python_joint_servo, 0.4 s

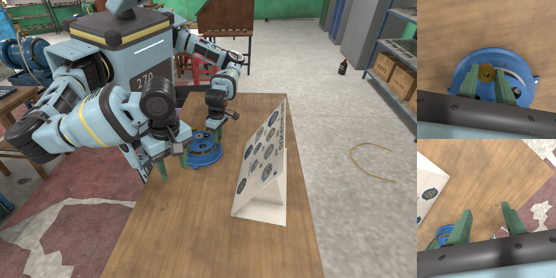R joints 89 59 -66 95 -93 106 57, 462 -378 314, 0 0 -100, -37 -93 0, 50. L joints 73 21 -90 104 65 -87 80, 363 41 86, 1 0 -100, -5 -100 0, 27. Torso joints 515. Base. Camera 773 -692 745, -42 67 -62, 87 49 -6
right.servo_j([1.558, 1.025, -1.160, 1.659, -1.629, 1.854, 0.991])
right.gripper.move(0.050)
left.servo_j([1.279, 0.363, -1.565, 1.808, 1.136, -1.523, 1.400])
left.gripper.move(0.027)
torso.move(0.515)
base.move(0.000, 0.000, 0.000)

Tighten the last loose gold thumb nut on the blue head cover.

right.servo_j([1.557, 1.025, -1.161, 1.658, -1.629, 1.853, 0.990])
left.servo_j([1.376, 0.355, -1.681, 1.807, 1.198, -1.438, 0.520])
left.gripper.move(0.000)
